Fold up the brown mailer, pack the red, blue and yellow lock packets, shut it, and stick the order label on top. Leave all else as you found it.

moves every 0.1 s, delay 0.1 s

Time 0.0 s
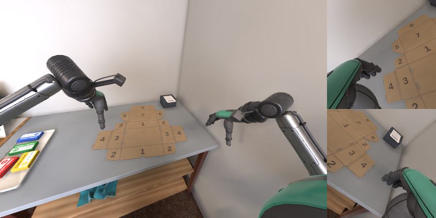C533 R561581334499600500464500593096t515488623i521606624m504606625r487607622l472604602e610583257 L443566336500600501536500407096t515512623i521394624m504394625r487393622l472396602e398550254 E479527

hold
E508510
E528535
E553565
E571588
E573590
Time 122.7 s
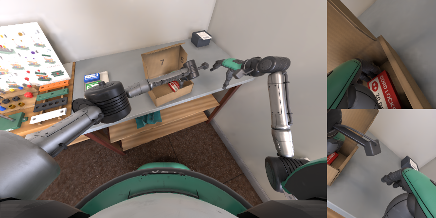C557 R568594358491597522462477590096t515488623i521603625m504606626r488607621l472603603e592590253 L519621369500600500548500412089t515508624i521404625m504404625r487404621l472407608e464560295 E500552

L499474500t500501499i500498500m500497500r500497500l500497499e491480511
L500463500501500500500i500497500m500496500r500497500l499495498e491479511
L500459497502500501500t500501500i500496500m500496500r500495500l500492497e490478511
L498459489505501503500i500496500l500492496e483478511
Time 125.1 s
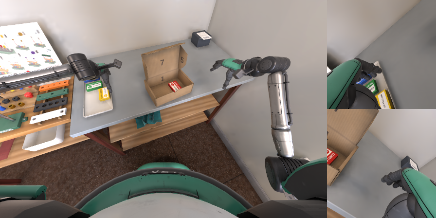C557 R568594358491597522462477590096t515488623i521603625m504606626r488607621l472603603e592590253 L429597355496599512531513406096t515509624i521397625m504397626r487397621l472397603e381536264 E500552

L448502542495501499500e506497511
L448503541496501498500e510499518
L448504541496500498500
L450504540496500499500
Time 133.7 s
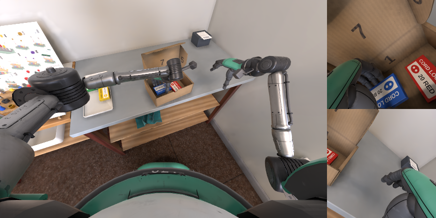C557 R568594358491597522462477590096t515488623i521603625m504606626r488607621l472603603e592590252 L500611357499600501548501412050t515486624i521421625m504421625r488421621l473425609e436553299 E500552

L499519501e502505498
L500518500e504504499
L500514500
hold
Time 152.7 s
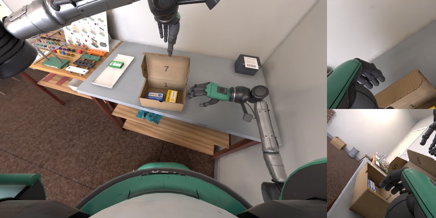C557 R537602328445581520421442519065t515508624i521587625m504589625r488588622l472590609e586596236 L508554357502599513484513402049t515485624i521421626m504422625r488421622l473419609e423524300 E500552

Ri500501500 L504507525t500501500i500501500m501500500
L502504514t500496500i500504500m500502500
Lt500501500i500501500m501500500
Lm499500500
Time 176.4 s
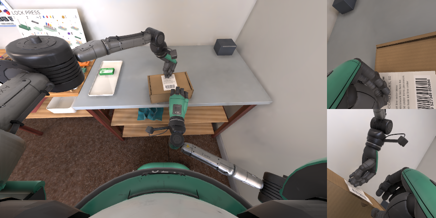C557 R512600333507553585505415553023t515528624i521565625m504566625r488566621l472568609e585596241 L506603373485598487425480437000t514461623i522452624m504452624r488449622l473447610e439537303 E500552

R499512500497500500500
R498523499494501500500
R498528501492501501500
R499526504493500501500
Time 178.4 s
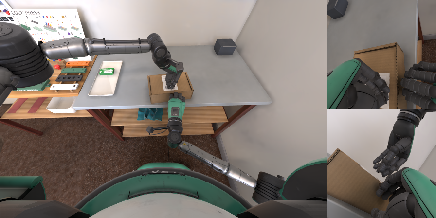C557 R511613336507562578506421561023t515528624i521565625m504566625r488566621l472568609e582597240 L509600349484598486425479437000t514460623i522449625m504451625r488449622l473447610e426531301 E500552

R501499499t500497500i500504501m500503500r500503500l500503500 L499498500t501498500r500499500l500499500
R506493496t500491500i500509501m500509500r500509500l500509500 L495489499t500505500i500494501m500493501r499492501l498493501
R512486493t500486500i500514500m500514500r500513500l500514500 L489479498501499500500t500518501i500481502m499484501r499482501l498485501
R519480494499497500500r500511500l500511500 L481474499t500527501i500473501m500475501r500473500l499474500
R524477499498494500500e535484500 L473475500502497499500t500523500i499480499m501481499r501480499l501478499e474486490
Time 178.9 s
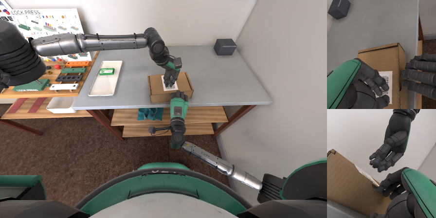C557 R516608334506562578505422562047t515516625i521578625m504578625r488578621l472581610e587595238 L505593348485598487425480437024t514474625i522433627m503436626r487433623l471433611e421528299 E500552

R532471507496490500500e547473505 L461479503503494497500i499486498m501484499e463488483
R539467513495487500500e556460507 L449484505505491495500t501505500i499494499r500494499l501494499e454493476
R544464517494486500500 L441485507506490494500t501501500e450497469
R546465518494487500500 L441486506506490494500e454499466
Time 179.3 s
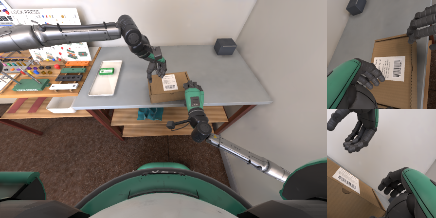C557 R528598337495566575495425566052t515513624i521580625m504580625r488580621l472582610e603585240 L489586350491599492431488429051t514487624i521420625m504421625r488421622l472418610e408524293 E500552

R547469520495492500500 L447487505505491495500
R548475521495497500500 L454488505504492496500
R546482521496500500500 L465492504503494497500
R540485519497501500500 L476494503502496498500
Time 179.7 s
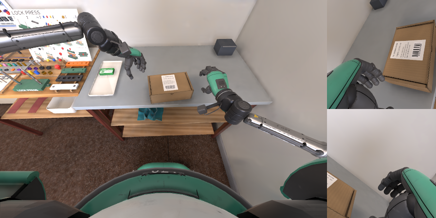C557 R547587346488572568488431571052t515513624i521580625m504580625r488580621l472582610e622562242 L468581352499600499440498420051t515486624i521420625m504420625r488419622l472418609e392525280 E500552

R531489515498501499500 L488498501501497499500
R522491511498500499500
R512496506499500500500 L500500500500500500500
hold
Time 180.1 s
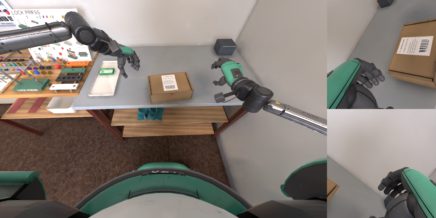C557 R559583351489574566487433573052t515513624i521580625m504580625r488580621l472582610e627550242 L464580353500600500442500418051t515486624i521420625m504420625r488419622l472418609e388525275 E500552

hold
R500500500
hold
hold
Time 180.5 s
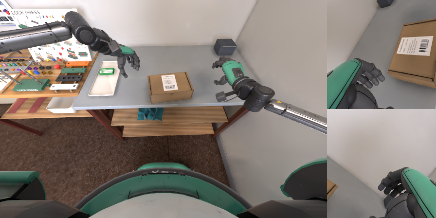C557 R559583352489574566488433573052t515513624i521580625m504580625r488580621l472582610e627549241 L464580353500600500442500418051t515486624i521420625m504420625r488419622l472418609e388525275 E500552

hold
hold
hold
hold
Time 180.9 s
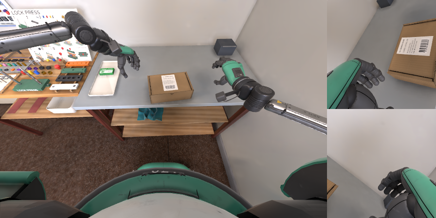C557 R559583352489574566488433573052t515513624i521580625m504580625r488580621l472582610e627549241 L464580353500600500442500418051t515486624i521420625m504420625r488419622l472418609e388525275 E500552

done
